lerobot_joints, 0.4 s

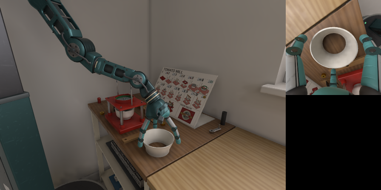R joints 76 26 46 -18 -31 -155, 180 -489 64, 0 -5 -100, -1 100 -5, 148, tips 0 -84 153, 73 42 153, -73 42 153. Torso joints 842. Base. Camera -310 -681 420, 84 44 -32, 46 -89 -1
{"j1.pos": 76.3, "j2.pos": 26.0, "j3.pos": 45.9, "j4.pos": -17.7, "j5.pos": -31.1, "j6.pos": -155.0, "grip.pos": 100, "thumb_x.pos": 0.0, "thumb_y.pos": -84.2, "thumb_z.pos": 152.6, "index_x.pos": 73.0, "index_y.pos": 42.2, "index_z.pos": 152.5, "middle_x.pos": -73.1, "middle_y.pos": 42.2, "middle_z.pos": 152.6, "t1.pos": 842.3, "forward.pos": 0.0, "left.pos": 0.0, "turn_left.pos": 0.0}

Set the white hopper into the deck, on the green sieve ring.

{"j1.pos": 76.3, "j2.pos": 28.6, "j3.pos": 36.6, "j4.pos": -22.2, "j5.pos": -24.3, "j6.pos": -149.8, "grip.pos": 100, "thumb_x.pos": 0.0, "thumb_y.pos": -84.1, "thumb_z.pos": 152.7, "index_x.pos": 72.8, "index_y.pos": 42.3, "index_z.pos": 152.6, "middle_x.pos": -72.9, "middle_y.pos": 42.4, "middle_z.pos": 152.7, "t1.pos": 842.3, "forward.pos": -0.1, "left.pos": 0.0, "turn_left.pos": 0.0}
